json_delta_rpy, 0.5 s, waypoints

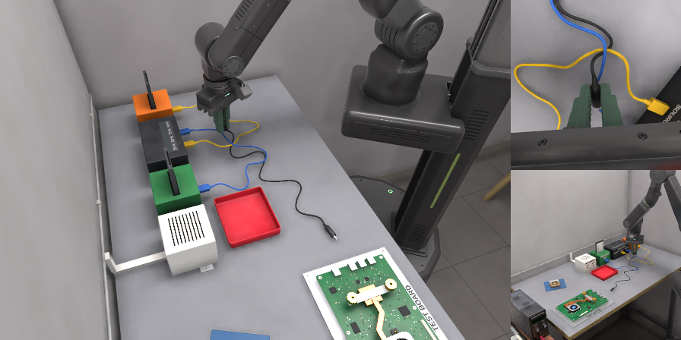R 465 249 66, 0 0 -100, 42 91 0, 11. Base. Camera 181 957 684, 19 -67 -72, -96 -26 -1

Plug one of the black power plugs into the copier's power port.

{"arm": {"position": {"x": -2.2, "y": 60.2, "z": -5.4}, "rotation": {"roll": -0.1, "pitch": -0.3, "yaw": 45.7}, "grip": 0.00}, "base": {"forward": 0.5, "left": 0.3, "turn_left": 0.0}}
